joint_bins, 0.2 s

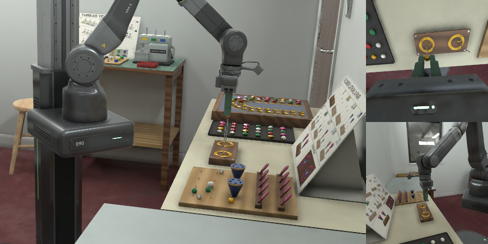R joints -60 37 94 0 49 15, 347 364 123, 0 0 -100, 71 -71 0, 14. Torso joints 462. Base. Camera 1569 -739 538, -77 58 -27, 59 80 6

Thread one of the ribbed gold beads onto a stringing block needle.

128 129 128 128 126 128 1 128 128 128 128
